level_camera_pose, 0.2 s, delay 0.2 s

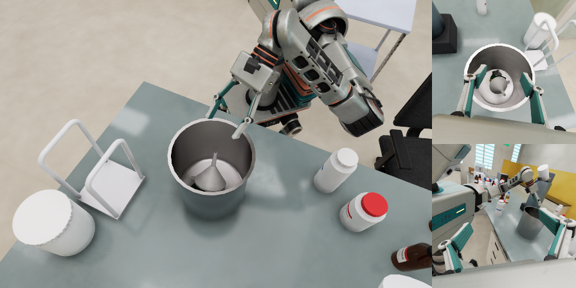R -58 508 1051, 60 15 -79, -68 -42 -60, 144. L 30 619 425, -48 72 -51, -73 0 69, 80. Camera 999, 1 86 50, 100 -1 0
R486627513560515421432458440144 L508655356452572449427500569080

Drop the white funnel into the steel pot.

L510653359452571449427500569081
